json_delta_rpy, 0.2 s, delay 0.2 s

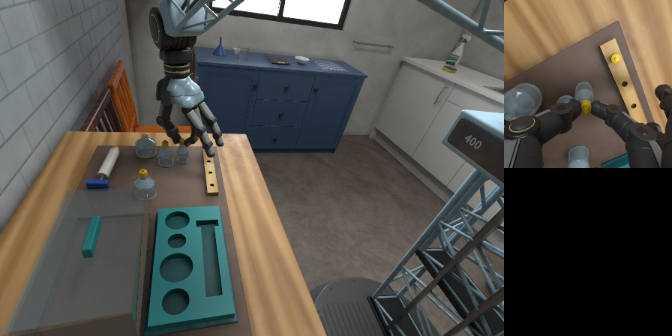R 743 -337 91, -7 3 -100, -91 42 7, 9, tips 0 -20 174, 30 98 174, 0 12 177, -30 98 175. Camera 683 320 486, -18 -79 -59, -98 12 14

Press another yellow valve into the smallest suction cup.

{"arm": {"position": {"x": -0.7, "y": 0.4, "z": 1.5}, "grip": 0.00, "thumb": {"thumb_x": 0.0, "thumb_y": 0.0, "thumb_z": -1.0}, "middle": {"middle_x": 0.0, "middle_y": -1.0, "middle_z": -2.0}}}
